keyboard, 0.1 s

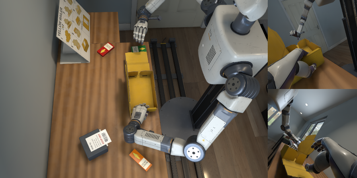R 101 1085 912, -11 56 -82, -13 -83 -55, 61, tips 15 12 125, 21 86 126, 4 89 125, -12 87 122, -28 90 109. L 134 1233 514, 36 84 41, -12 48 -87, 1, tips 22 -49 119, 22 -67 125, 4 -62 124, -12 -58 120, -27 -62 109. Camera 1256, 4 88 47, 100 -5 0

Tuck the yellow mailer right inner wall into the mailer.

R> d1 f9 w6 x23 thumb 1 14 -3 index 0 -7 -1 middle 0 -4 -1 L> a1 f1 s1 i2 x1 thumb 2 1 1 index 0 2 -1
